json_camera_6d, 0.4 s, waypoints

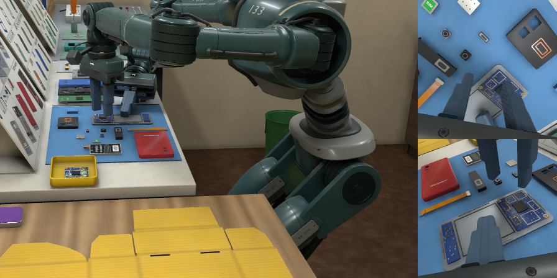R -200 -67 1521, -12 71 -69, -99 -9 7, 0. L -244 -72 1456, -4 93 35, -68 -29 68, 37. Base. Camera 487, 5 -94 -34
{"right": {"position": [-0.200, -0.067, 1.521], "rotation": [0.009, -0.698, -0.716, -0.993, -0.089, 0.074], "gripper": 0.000}, "left": {"position": [-0.244, -0.072, 1.456], "rotation": [-0.735, 0.210, -0.645, -0.677, -0.287, 0.678], "gripper": 0.037}, "base": [0.000, 0.000, 0.000]}

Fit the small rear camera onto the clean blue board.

{"right": {"position": [-0.201, -0.054, 1.528], "rotation": [-0.003, -0.667, -0.745, -0.994, -0.079, 0.075], "gripper": 0.000}, "left": {"position": [-0.238, -0.053, 1.403], "rotation": [-0.151, 0.342, -0.928, -0.988, -0.089, 0.127], "gripper": 0.026}, "base": [0.000, 0.000, 0.000]}
